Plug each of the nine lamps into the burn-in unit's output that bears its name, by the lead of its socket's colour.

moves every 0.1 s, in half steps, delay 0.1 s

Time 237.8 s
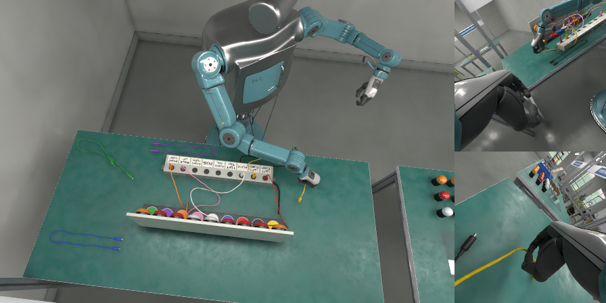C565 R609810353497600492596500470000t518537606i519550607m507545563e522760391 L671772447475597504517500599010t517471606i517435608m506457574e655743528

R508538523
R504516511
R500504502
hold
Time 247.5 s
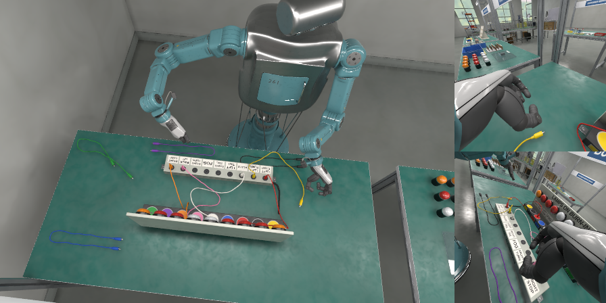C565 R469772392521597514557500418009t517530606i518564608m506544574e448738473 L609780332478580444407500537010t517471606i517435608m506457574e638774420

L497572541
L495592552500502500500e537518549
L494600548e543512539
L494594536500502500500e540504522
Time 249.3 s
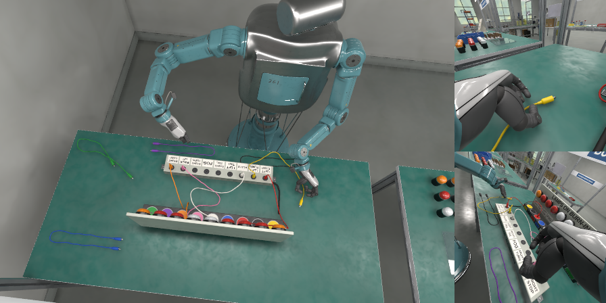C565 R469772392521597514557500418009t517530606i518564608m506544574e448738473 L608817339478580444407500537010t517471606i517435608m506457574e644777429

L494522487
L497518492
L499514496
L500510500
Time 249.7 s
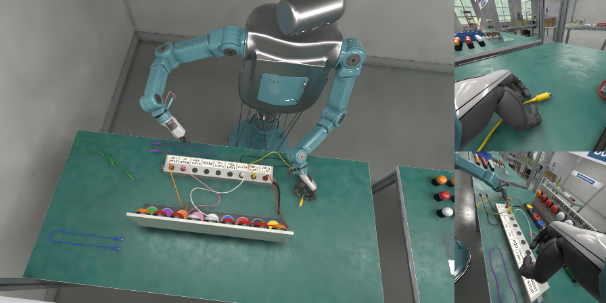C565 R469772392521597514557500418009t517530606i518564608m506544574e448737473 L607820337478580444407500537009t518471606i518436607m506457574e642777428

hold
Lt500499500i500501500
Lt500496499i501504499m500500498
Lt500494498i501506498m500500497
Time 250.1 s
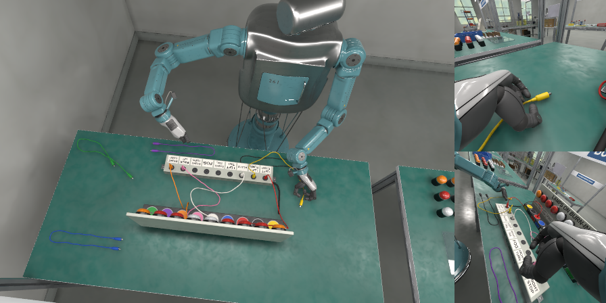C565 R469772392521597514557500418009t517530606i518564608m506544574e448738473 L607820337478580444407500537008t518470606i518437607m506457574e642777428

Lt500494498i501506498m500500497
Lt499497500i500503500m500500497
Lt499500501m500500497
Lt499496500i500504500m500500497
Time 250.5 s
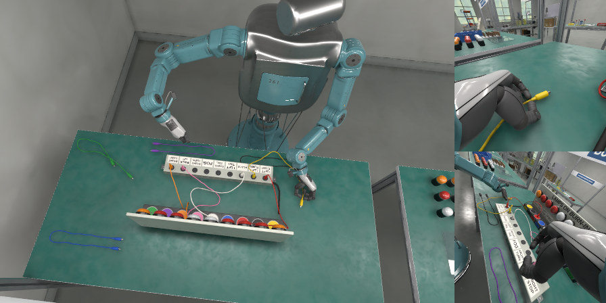C565 R469772392521597514557500418009t517530606i518564608m506544574e448738473 L607821337478580444407500537001t519465604i519442605m506457570e642777428

Lt501487495i502511495m500500497
Lt502479488i504518489m500500497
Lt502479487i504518488m500500497
Li504517490
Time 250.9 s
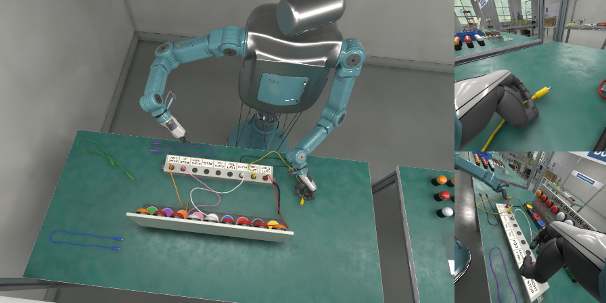C565 R469772392521597514557500418009t517530606i518564608m506544574e448738473 L607821337478580444407500537000t519459603i519447604m507457566e642777428

Lt502483489m500499498
Lt503482489i504517490
Lt503481487i504518488
Li504519488m500499499
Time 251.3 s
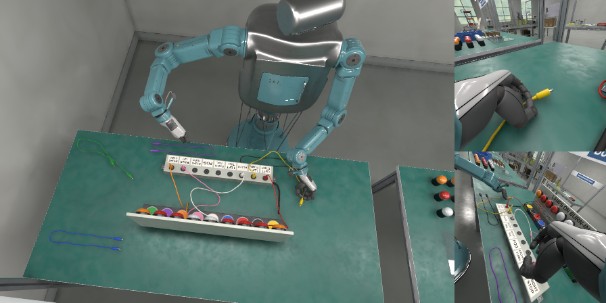C565 R469772392521597514557500418009t517530606i518564608m506544574e448738473 L607821337478580444407500537000t518458604i519448605m507456564e642777428

Lt503480486i504519487
L500498502
L500476502e510498496
L500444500i504519486e513496492
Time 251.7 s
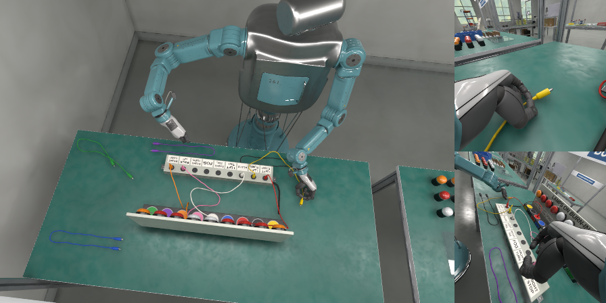C565 R469772392521597514557500418009t517530606i518564608m506544574e448738473 L607819337478580444407500537000t518458605i519448606m507455563e643777428

L500408498t503482488i504517489m500500499e512494488
L495398495500506500500t502486491i503514492m500499498e511490482
L485416484500522500500t501489493i502511494e518486477
L481448475500538500500t502487492m500500499e534484476
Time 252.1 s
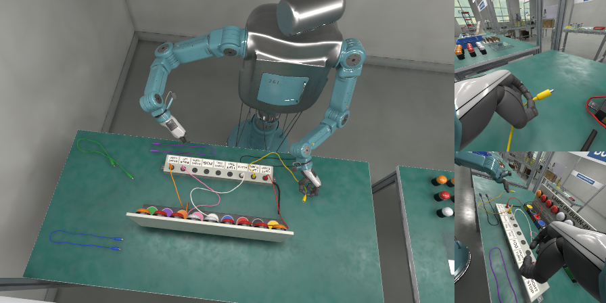C565 R469772392521597514557500418009t517530606i518564608m506544574e448737473 L606801336474580446410500543000t518459606i519448607m507454561e646775424

L481474473500554500500t502486491i503512492m500501500
L484490478502562500500t502483489i503515490m500501501
L487496482502566500500t503481487i504517488
L487498482502566500500t503479484i504519486
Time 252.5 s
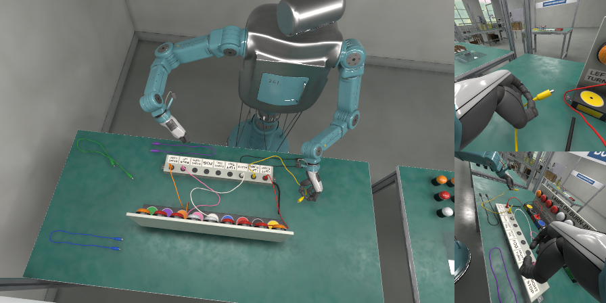C565 R469772392521597514557500418009t517530606i518564608m506544574e448738473 L601797332455581462435500576000t518459607i519448607m507455562e657770421

L486500480502566498500t504477482i505521483e563454467
L486500480503566495500t504476481
L487500482503566493500t504476481i505521483
L487500482501566494500
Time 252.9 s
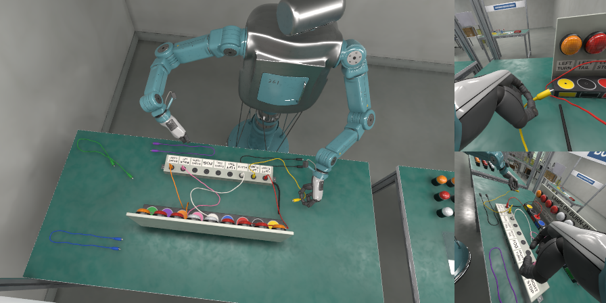C565 R469772392521597514557500418009t517530606i518564608m506544574e448738473 L598797329446583487477500597000t518459606i519448607m507455562e668760413

L486500480501566492500
L488500480500564490500
L488500478498564488500t504476481
L486500478494564487500
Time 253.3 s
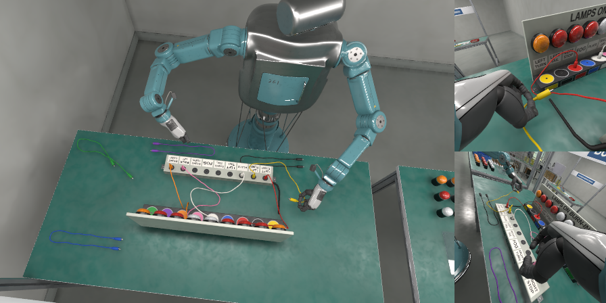C565 R469772392521597514557500418009t517530606i518564608m506544574e448738473 L595797326452587512523500597000t518459606i519448607m507455562e668749401

L484498478491564483500
L483498481489562482500
L481498483485562482500
L481498481481560481500
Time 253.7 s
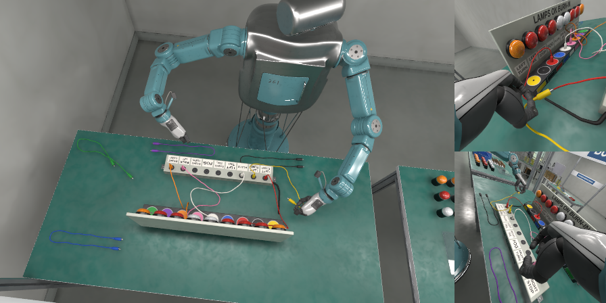C565 R469772392521597514557500418009t517530606i518564608m506544574e448738473 L593797322471593522563501578000t518459606i519448607m507455562e655743392

L482498479474558480500
L484498478470556481500
L484500478466554481500
L482500479460550482500t504478483i505520485
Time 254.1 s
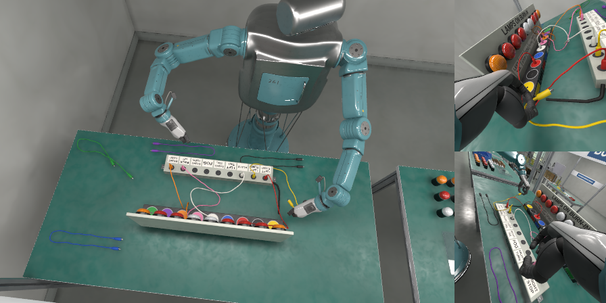C565 R469772392521597514557500418009t517530606i518564608m506544574e448738473 L589797316493599507591504542000t518459606i519448607m507455562e640737386

L482498477457546485500t503482487i504517488m500499499
L482498477453542488500t502485490i503513491m500499498
L480496477448538491500t501488492i502511493m500499499
L479496481444534493500t502487492i503512493m500500501
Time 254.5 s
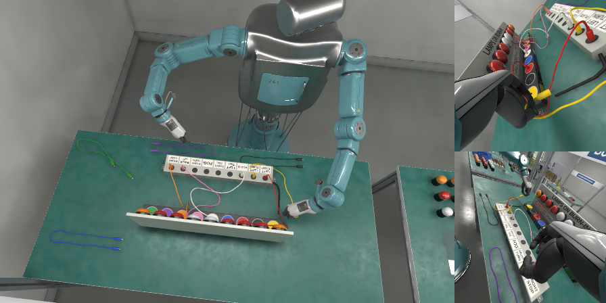C565 R469772392521597514557500418009t517530606i518564608m506544574e448738473 L586796311498598478599505515000t518459607i519448608m507454561e637737386

L479492481440528496500t502486491i503512492
L475490484439522500500m500501502e544534521
L473490484438516503500i503512492
L473488486436512505500t502485490i503513491
